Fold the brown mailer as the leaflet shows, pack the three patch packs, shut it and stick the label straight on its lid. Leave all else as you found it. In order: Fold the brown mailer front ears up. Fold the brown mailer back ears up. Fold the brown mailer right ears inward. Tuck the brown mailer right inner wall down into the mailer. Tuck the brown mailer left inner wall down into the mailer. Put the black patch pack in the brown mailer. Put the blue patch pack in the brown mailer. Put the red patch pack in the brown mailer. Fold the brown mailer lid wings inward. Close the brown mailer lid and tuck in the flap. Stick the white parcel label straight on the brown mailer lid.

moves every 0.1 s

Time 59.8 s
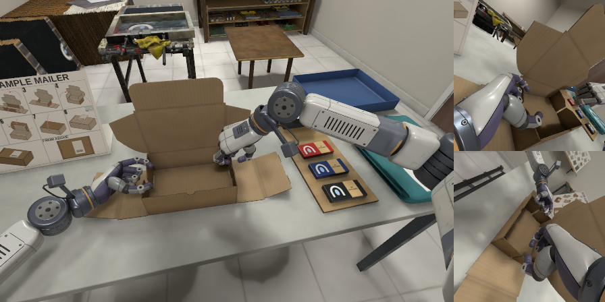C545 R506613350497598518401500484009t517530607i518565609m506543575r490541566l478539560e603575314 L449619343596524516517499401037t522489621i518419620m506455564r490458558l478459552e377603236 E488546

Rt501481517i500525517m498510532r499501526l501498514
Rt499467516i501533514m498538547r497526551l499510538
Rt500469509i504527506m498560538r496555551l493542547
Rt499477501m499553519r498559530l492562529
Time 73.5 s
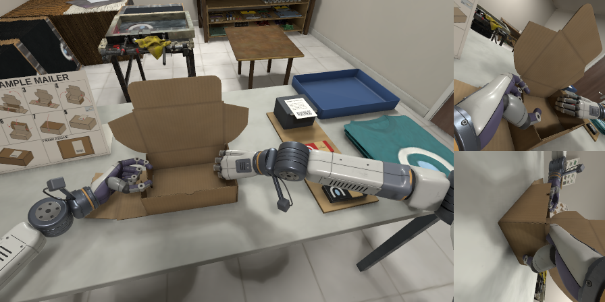C545 R503628357480572567403493478012t514535623i520562625m504561625r487559621l473559609e611585303 L449619344596524517517504401026t523481620i516425619m506455563r490457556l478458551e379605235 E488546

R502505502499496504500t506531485i498476490m500490496r501496499
R502510502t507532484m500490495
R501516502500499501500t507533483
R501521502501501499500
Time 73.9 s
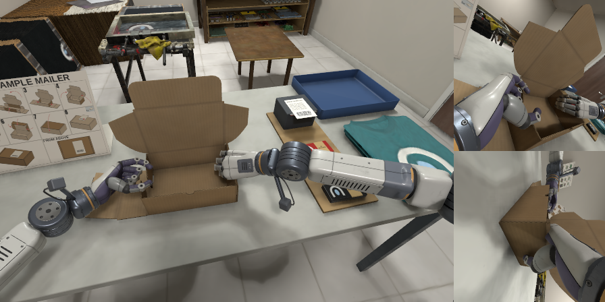C545 R503629358477572566403491477010t513535623i517560625m504560624r488558621l473559609e612584303 L449619344596524517517504401025t522480620i516424619m506455563r490457556l478458551e379605235 E488546

R501524502501502497500t507535482i503480492m501492496r500496498
R500525502501503496500
R499525501502503496500
R498525501503503496500t508532484i499486493
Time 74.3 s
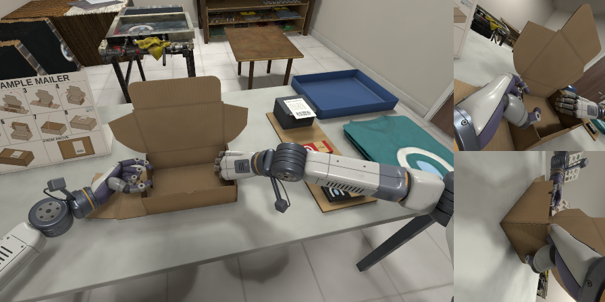C545 R503630358485573567402496483003t511538621i521555624m505557623r488557620l473559609e610587304 L449619344596524517517504401025t522480620i516424619m506455563r490457556l478458551e379606236 E488546

R498524501503503495500
R498523501502503495500t509531484 L500506502
R498521502502502496500
R499520502502500499500
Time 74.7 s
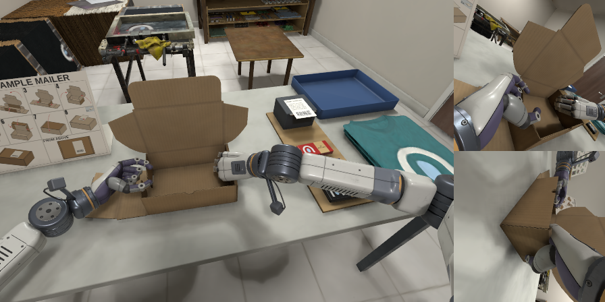C545 R503630358492573568401501487003t509537621i519555623m505556622r488557620l473559609e608590304 L449619344596524517517504401025t522480620i516424619m506455563r490457556l478458551e379605236 E488546

R499518502501498501500
hold
R499518502501498501500
hold
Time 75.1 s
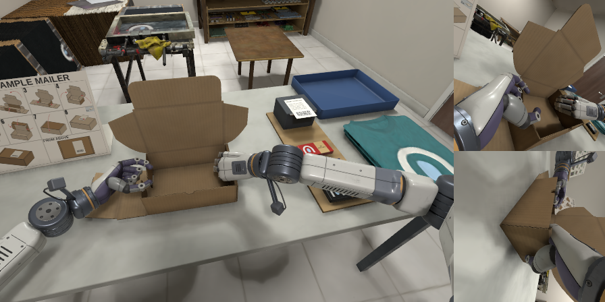C545 R503630358490573568401499486003t509537621i519555623m505556622r488557620l473559609e608590304 L449619344596524517517504401025t522480620i516424619m506455563r490457556l478458551e379605236 E488546

hold
R499521502
R500524502501497501500
R500527502
R500529502
